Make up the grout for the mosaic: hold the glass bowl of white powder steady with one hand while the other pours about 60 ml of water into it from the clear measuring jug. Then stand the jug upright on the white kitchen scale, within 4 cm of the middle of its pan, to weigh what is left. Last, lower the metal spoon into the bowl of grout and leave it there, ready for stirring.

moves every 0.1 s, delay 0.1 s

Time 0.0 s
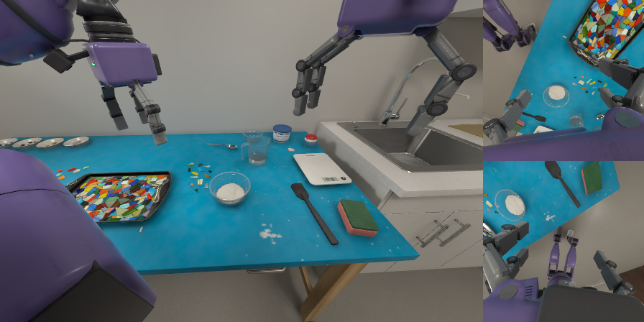C534 R542526308500600500574500433128e590487243 L448543332500600500426500567128e380513293

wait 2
L503502502500497498500
L507506505499492495500
L511509509499487493500e498508502
L515512513498483490500e498512504
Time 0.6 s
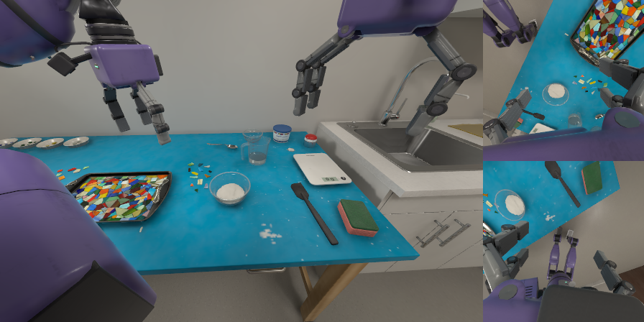C534 R542526308500600500574500433128e590487243 L450544333503600499422503563128e380513292

L519515516497478487500e497513502
L522517519495473485500e497514502
L525517522494469483500e497517503
L527518526492466481500e497519503
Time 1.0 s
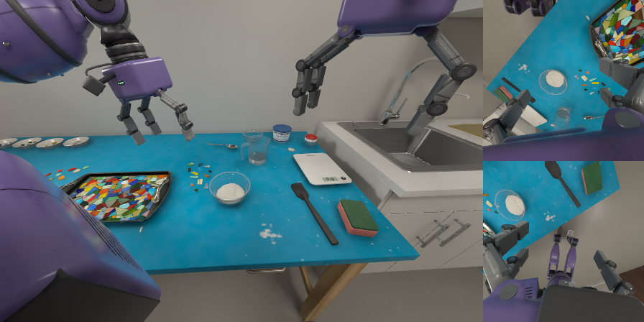C534 R542526308500600500574500433128e590487243 L457550339522598498408521533128e379518294

L528519530489463480500e496522503
L528520533486461479500e498523505
L528519535483460478500e499522505
L526519537481460478500e499524505
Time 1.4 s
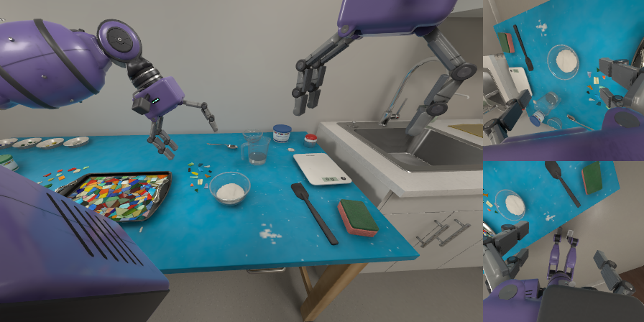C534 R542526308500600500574500433128e590487243 L470559352549587502415548477128e379527297

L524519538480461478500e500523505
L521519538479463478500e500522504
L518520537478465478500e502524506
L515519535478467479500e501522504
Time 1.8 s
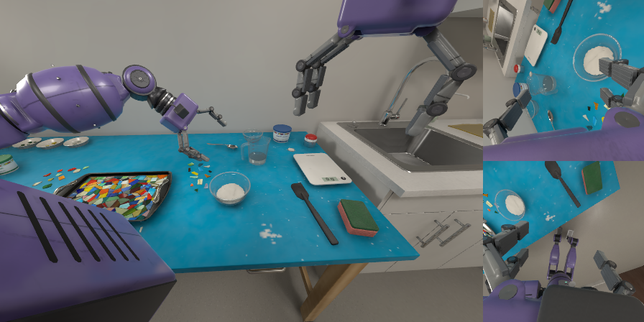C534 R542526308500600500574500433128e590487243 L480567368571570513463552423128e379536300

L512519532479470480500e502519504
L510518529481474482500e503516505
L508516525483478484500e503515506
Re501500500 L505514521485482486500e503513504
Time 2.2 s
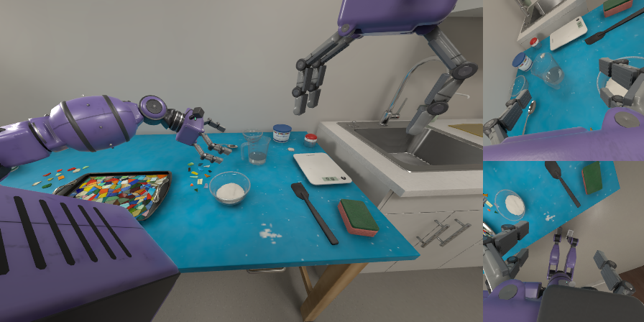C534 R542526308500600500574500433128e590487243 L486575382580553527515526405128e381544302

L503512516488486489500e502511502
L502509512491489492500e501507501
L502506508495493495500
L501503503498497497500
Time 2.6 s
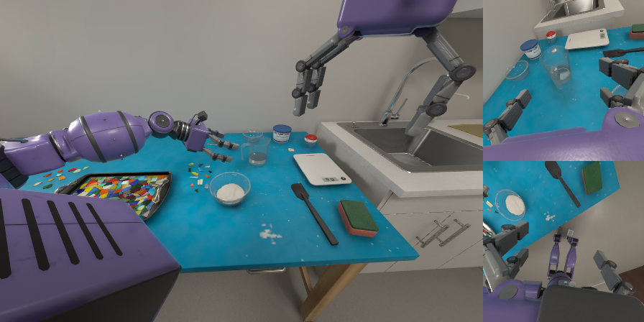C534 R542526308500600500574500433128e591487243 L488581390582545536539503408128e382550304

hold
hold
hold
hold
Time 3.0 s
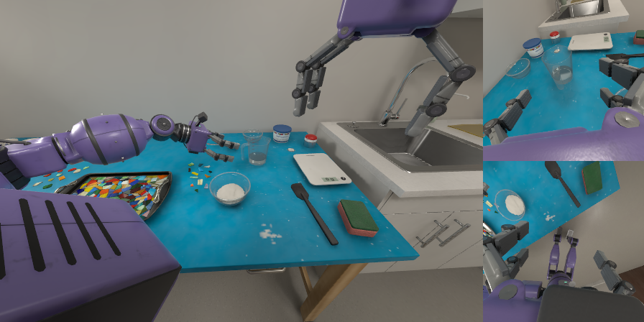C534 R542526308500600500574500433128e591487243 L488582391582544537541500409128e383550304

L499502501500500501460
L499504501500499501460
L499505501500499500460
L499505501500500500500
L498505501
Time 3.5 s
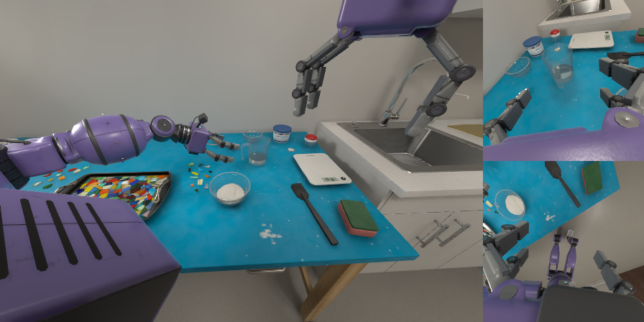C534 R542526308500600500574500433128e591487243 L488583391581544538542501409128e382550304

L498504501499500501460
L499503501499499501460
L500501500500500500470
hold
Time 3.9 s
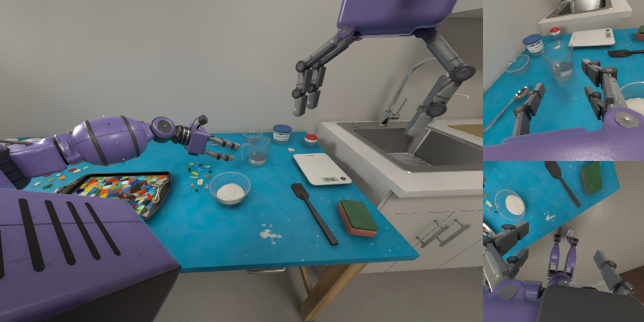C534 R542526308500600500574500433128e591487243 L487585392581545538542500409071e383550305

hold
hold
hold
L503504506500502499490
L506510512501505498500
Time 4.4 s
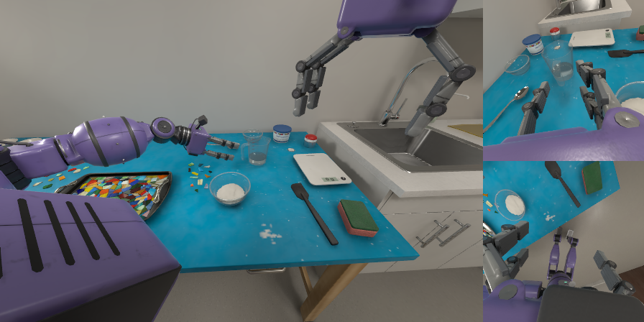C534 R542526308500600500574500433128e591487243 L487585392581545538542500409060e383551305

L510516517502506496500
L515521518502506494500
L520522515502505493500
L523519510503502493495
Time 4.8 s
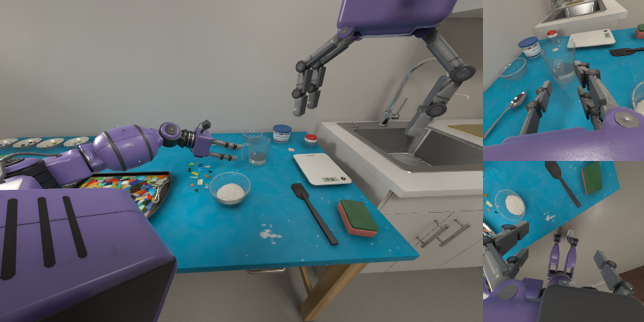C534 R542526308500600500574500433128e591487243 L492592398586539531534500406050e389564310

L520513507502500495500
L514508504501499497500
L506503502
hold
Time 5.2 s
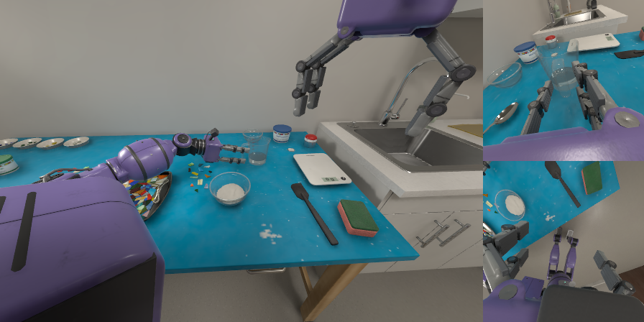C534 R542526308500600500574500433128e590487243 L500598402590531531532500405045e397575314

L500500500
L500500500500500500460
L500500500500500500460
L500500500500500500460
hold
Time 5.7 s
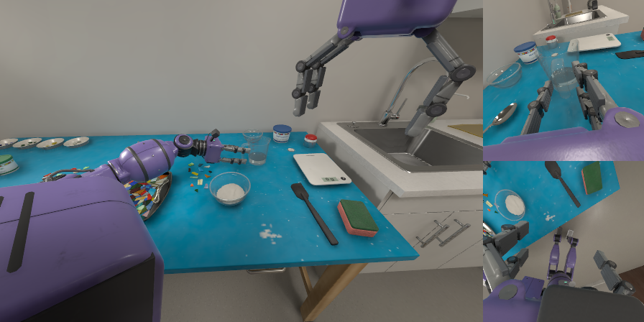C534 R542526308500600500574500433128e590487243 L501598402590531531533500405045e397576314

hold
L500500500500500500461
hold
hold
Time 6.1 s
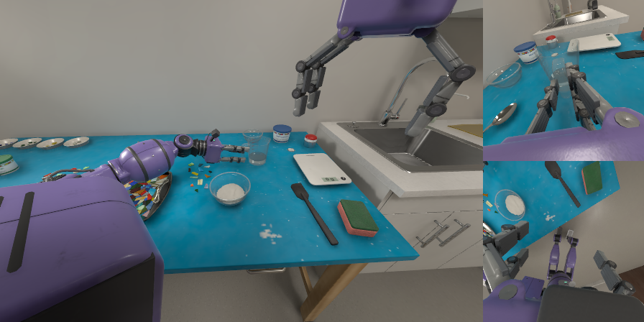C534 R542526308500600500574500433128e591487243 L501598402590531531533500405021e397576314

hold
hold
L500495500
L500489500
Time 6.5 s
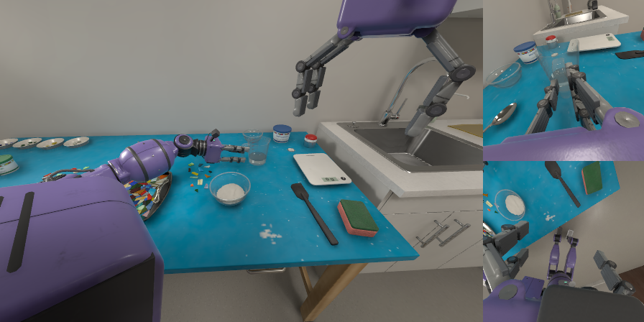C534 R542526308500600500574500433128e591487243 L501598402590531531533500405021e397576314

L500479501500501500500
L498472501500502499500
L493468500501503500500
R500501500500500500460 L487468499500503500500
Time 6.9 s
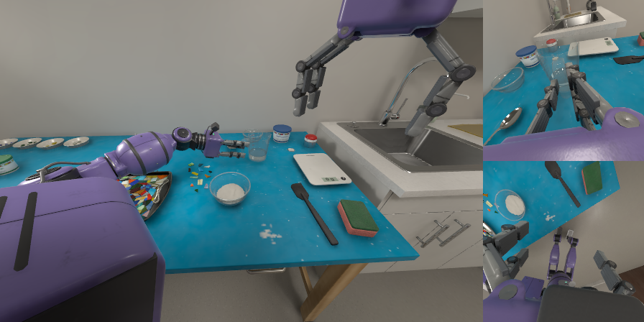C534 R542526308500600500574500433128e591487243 L500590402590532529531500405021e396570315

R498504503501498501460 L476471498500504501500
R496510508501496503460 L466476496500506502500
R493518515502493505460 L458481494499507503500
R490526521503490507460 L453486492499507504500
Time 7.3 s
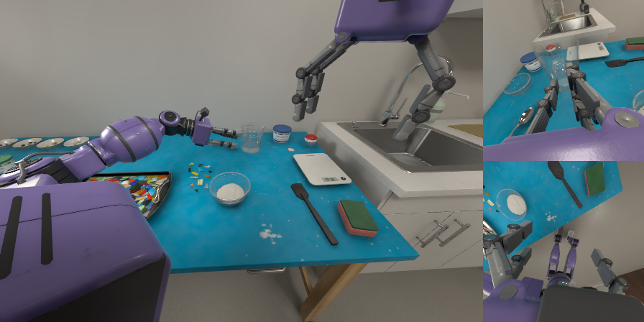C534 R541528310498600501576502435112e591489244 L490578401591535523524501403021e392564314

R487532526504488509460 L453489485499507505500e486490487
R486536529505486511460e505529517 L457492478499507505500e484491483
R485539530505486511469e503531518 L462495470500506506500
R486539531505486511500e501535520 L466499462500506506500
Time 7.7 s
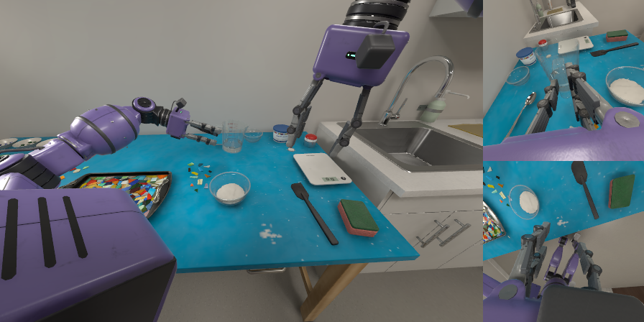C534 R536542321484599504585516451054e593499251 L471573394589543513514500401021e387559308

R485539531505485511500e499537520 L469501457499506507500
R485538531505485511500 L470502455499506507500
R485538531505485511500 L470502453500506507500
R485538530505486511500 L471502453499506507500
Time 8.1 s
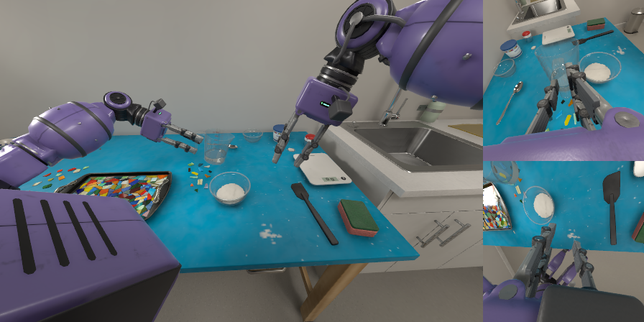C534 R530559334467594505590533472042e592515260 L457573377584554505506501400021e378558295

R483536526505488510500 L474501457499506508500
R481533522505490508500 L479500462499505509500
R479529516503493505500 L488498470500504511500
R477526510502496503500 L497496479500503513500
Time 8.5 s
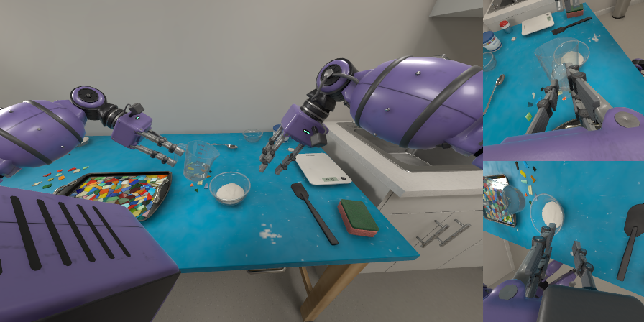C534 R522574346453588503588547492042e586531268 L446573358576565499498501400021e371556282

R478521505 L507493489500502516500
R482517502 L515491495500501517500
R486511500 L517491498501500515500
R491507500 L515492499501500512500
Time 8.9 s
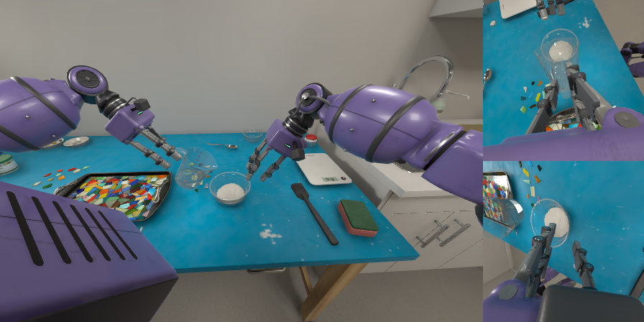C534 R513584349450587502587550495042e581537272 L448571352558581497495500400021e371545284

R495503500 L510493499500500508500
L507496499500500505500
hold
hold
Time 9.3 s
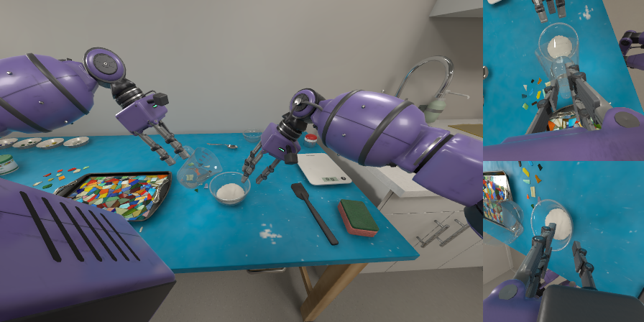C534 R510586349450587503587550495042e580538273 L453568352546589498495500400021e374538290

L499499500
hold
L500499500500500500500
hold
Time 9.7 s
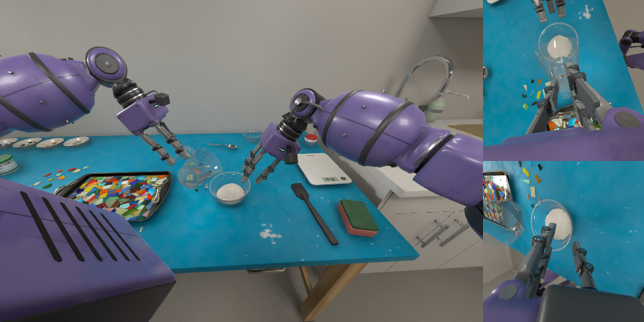C534 R510586349450587503587550495042e580538273 L453568352545589498495500400021e374538291

hold
hold
R500505500500500500494 L501499500500500501500
R499511501 L502498500500500503500
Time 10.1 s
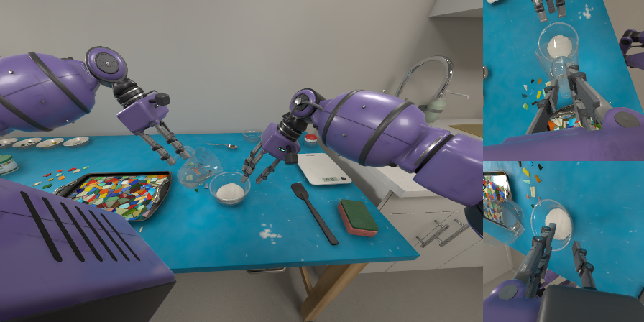C534 R510586349450587503587550495042e580538273 L453568352545589498495500400021e374538291

R498517502e498506501 L503498501500500505500
R497521502e497508502 L504498501500500506500
R496520502e497510501 L505498501501500506500
R494517501e497509501 L504499501501500506500
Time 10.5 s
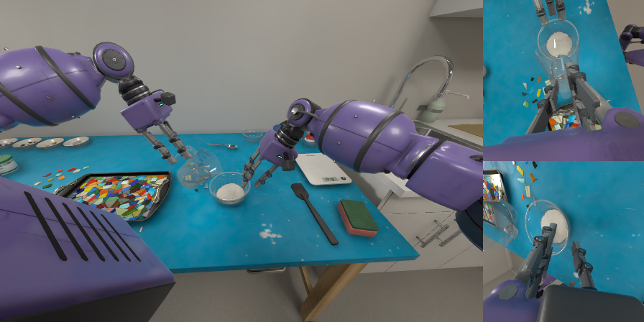C534 R509593350450587502587550495036e579541273 L454568352538592498495500400021e376534294

R494512500 L503499500500500504500
R495508500 L502498501500500503500
hold
R500501500
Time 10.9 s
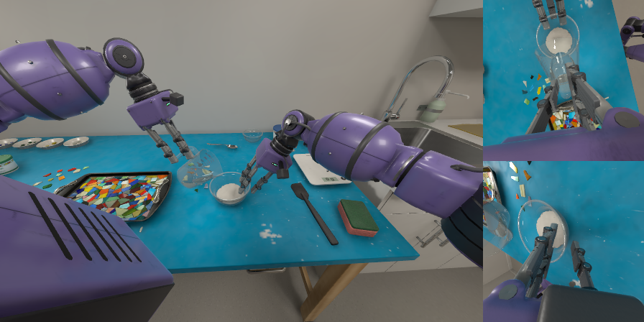C534 R507599350450587502587550495036e577544274 L456567353531595499495500400021e378532297

hold
R500500500500500500464
L500499499500500500500
hold
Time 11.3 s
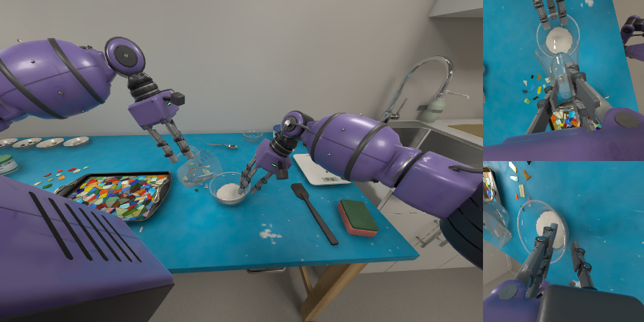C534 R507599350450587503587550495036e577545274 L456567353531595499495500400021e378532297

hold
hold
hold
hold
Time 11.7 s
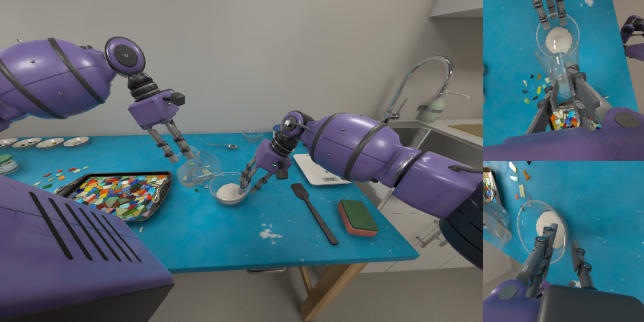C534 R507599350450587502587550495035e577545274 L456567353530595499495500400021e378532297

hold
hold
hold
hold
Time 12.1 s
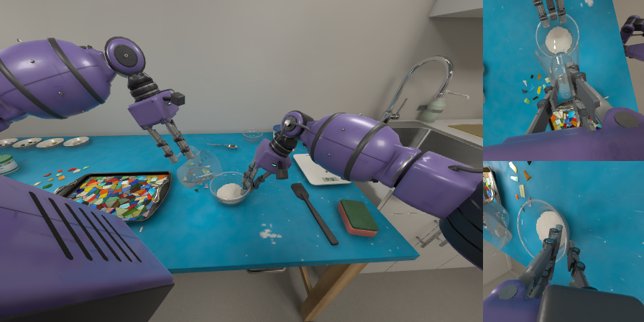C534 R507599350450587503587550495017e577544274 L456567353530595499495500400021e379532297

hold
hold
hold
hold
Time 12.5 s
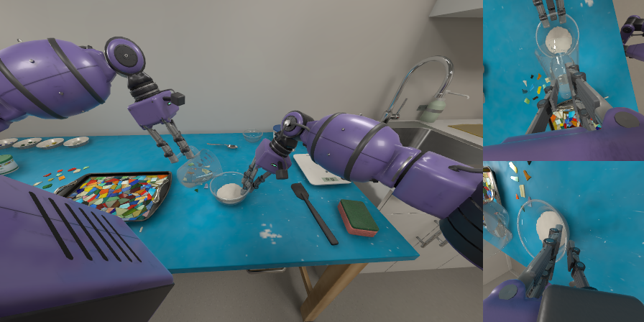C534 R507599350450587503587550495017e577544274 L456567353530595499495500400021e379532297

hold
hold
hold
hold
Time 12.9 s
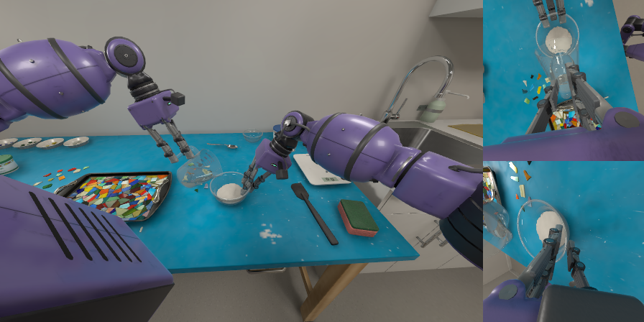C534 R507599350450587503587550495017e577545274 L456567353530595499495500400021e379532297

hold
hold
hold
hold
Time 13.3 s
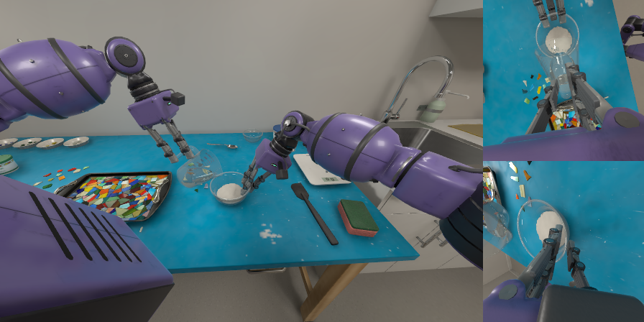C534 R507599350450587503587550495017e577545274 L456567353530595499495500400021e379532297

hold
hold
hold
hold
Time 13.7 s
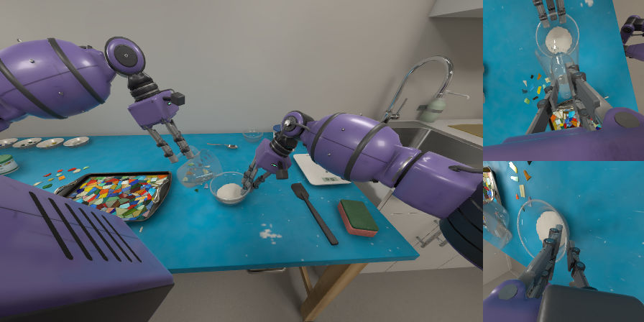C534 R507599350450587503587550495017e577545274 L456567353530595499495500400021e379532297

hold
hold
hold
hold
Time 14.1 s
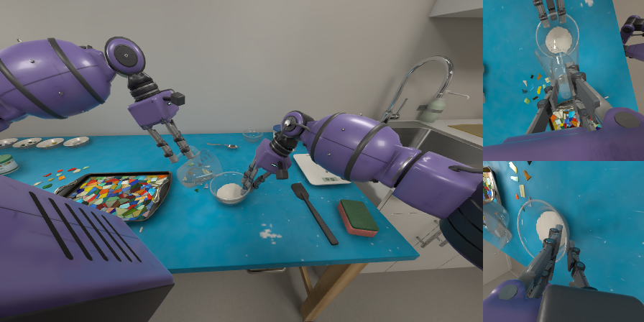C534 R507599350450587503587550495017e577545274 L456567353530595499495500400021e379532297

hold
hold
L501499500500500501500
L502498500500500502500
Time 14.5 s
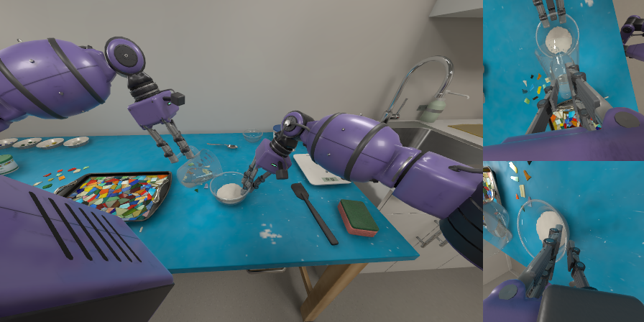C534 R507599350450587503587550495017e577545274 L456567353530595499495500400021e379532297

L504497500500500504500
L505496500500500506500
L506496500501500506500
L506496500501500506500
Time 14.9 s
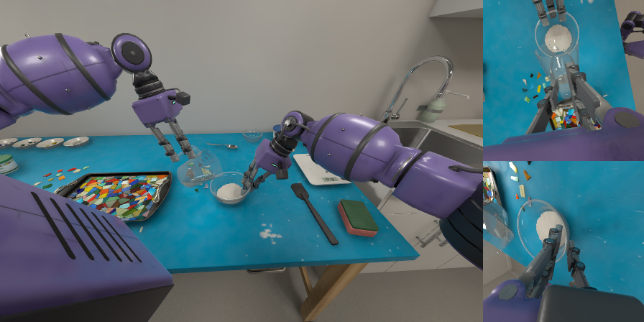C534 R507599350450587503587550495017e577545274 L457566353524597499495500400021e381529300

L505496499500500505500
L505497500500500505500
L505497500500500505500
L505497500500500505500
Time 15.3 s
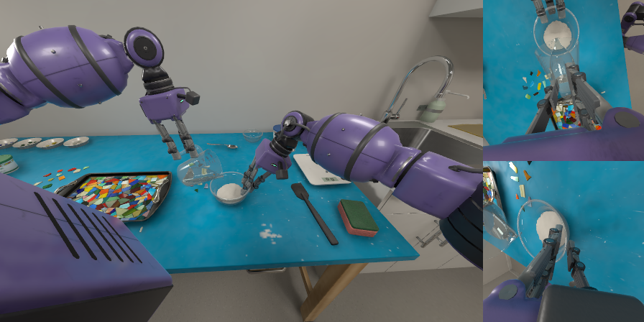C534 R507599350450587503587550495017e577545274 L460565353516599499495500400021e384526305

L505497500501500504500
L505497499501500505500
L505497499500500505500
L505497500500500504500
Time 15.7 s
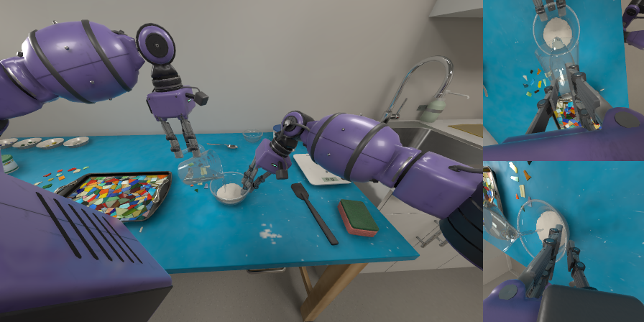C534 R507599350450587503587550495017e577545274 L462564352508600500495501400021e388524309

L504497500500500504500
L503497500
L502498500500500501500
hold
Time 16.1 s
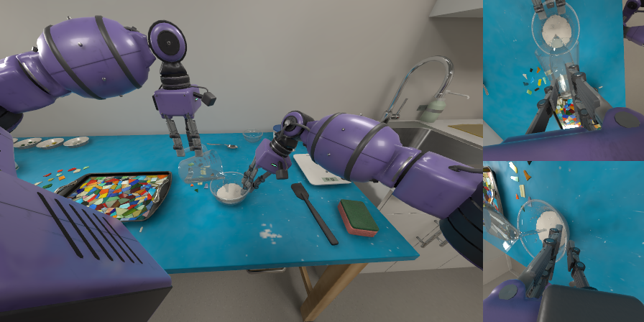C534 R507599350450587503587550495017e577545274 L464563352502600500495500400021e392523312

hold
hold
hold
hold
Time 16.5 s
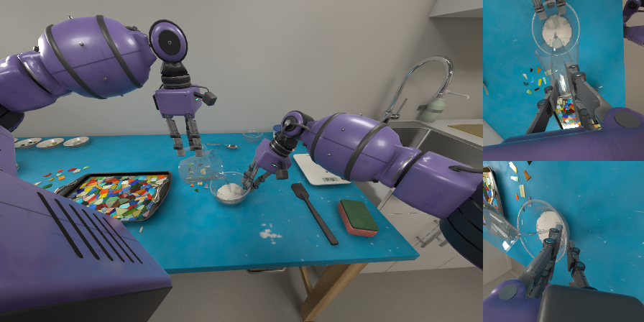C534 R507599350450587503587550495017e577545274 L464563352502600500495500400021e392522312

hold
hold
hold
hold
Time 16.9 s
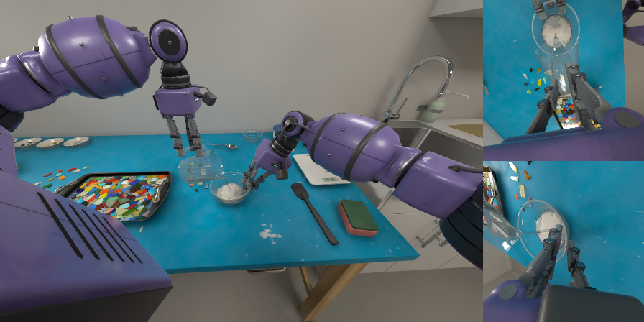C534 R507599350450587503587550495017e577545274 L464563352502600500495500400021e392522312

hold
hold
hold
L500500500
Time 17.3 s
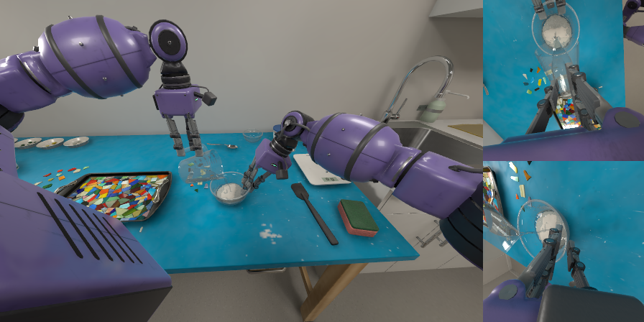C534 R507599350450587503587550495017e577545274 L464563352502600500495500400021e392522312

L498501500500500499500
L496501500500500497500
L494502500500500493500
L492503500500500491500
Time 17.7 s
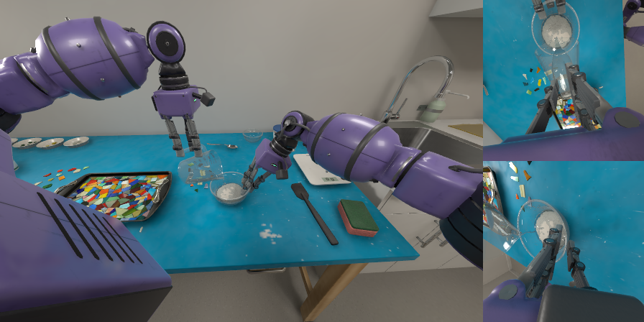C534 R507599350450587503587550495017e577545274 L463564352504600500495500400021e390523311

L493502500499500493500
L496501500499500496500e493501492
L499501501
L499500500
